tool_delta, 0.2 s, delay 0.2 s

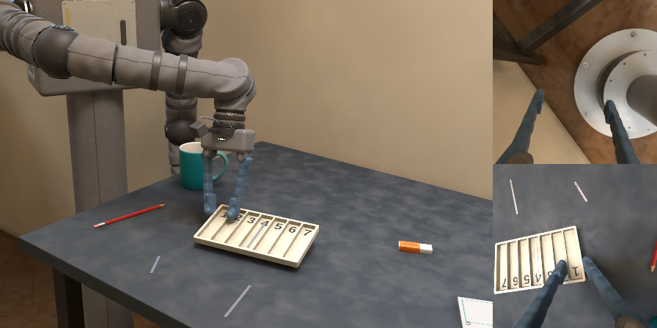R -36 495 1067, -6 96 -28, -89 7 45, 33. L -146 1109 1622, 6 99 -11, -99 4 -17, 124. Camera 1393, 1 35 94, 100 -3 0

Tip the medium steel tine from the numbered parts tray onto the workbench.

R505524466498462510488 L500500500
